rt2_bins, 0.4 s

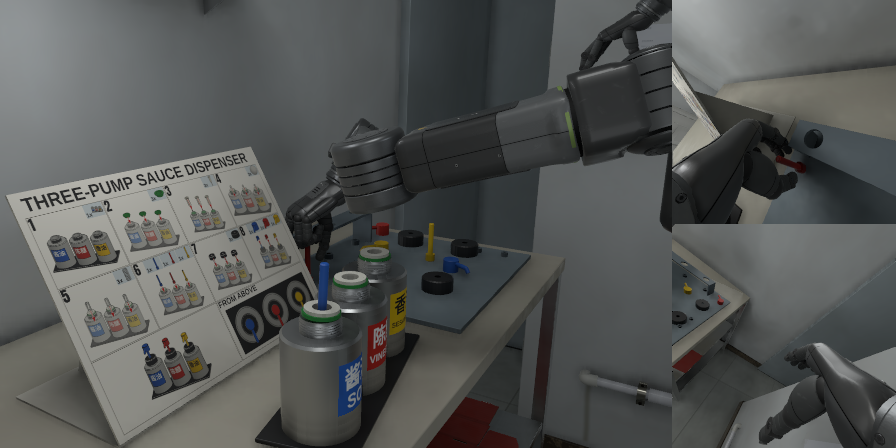R 630 -316 369, 0 0 -100, 83 56 0, 96, tips 15 -12 123, 21 106 124, 4 106 125, -13 107 122, -28 104 102. L 515 452 66, -1 0 -100, 0 -100 0, 26, tips 15 -26 125, 24 -67 125, 7 -67 126, -10 -41 66, -21 -39 59. Base. Camera -482 796 421, 89 -36 -27, -37 -93 0

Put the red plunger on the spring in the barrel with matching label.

0 128 128 128 128 128 128 0 128 128 128 128 128 128 128 128 128 128 128 128 128 128 128 128 128 127 128 128 128 204 128 124 128 128 131 128 128 131 128 128 128 128 128 128 128 128 128 128
